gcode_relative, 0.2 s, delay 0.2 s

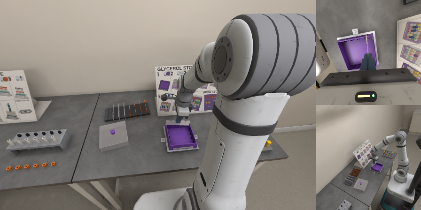R 445 -21 904, 1 6 -100, 99 -10 0, 0. Base. Camera 5 139 1439, 73 -9 -68, -12 -99 0

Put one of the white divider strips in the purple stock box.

G91 G1 X-0.1 Y-0.3 Z0.5 A0.0 B0.0 C0.0 S0.0
